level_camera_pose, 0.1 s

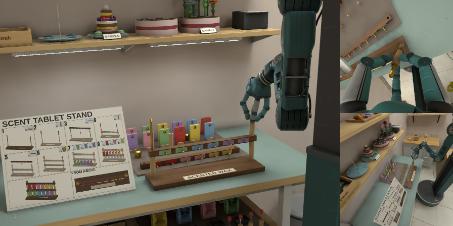R 297 473 1528, -15 98 13, 74 20 -64, 20, tips 0 -18 152, 16 9 152, -16 9 152. Base. Camera 667, -1 28 96, 100 3 0
R574618632485598513574520436020t500500500i500500500m500500500 B500500500

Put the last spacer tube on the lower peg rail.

R574618632485598513574520436028t500496500i503502500m497502500
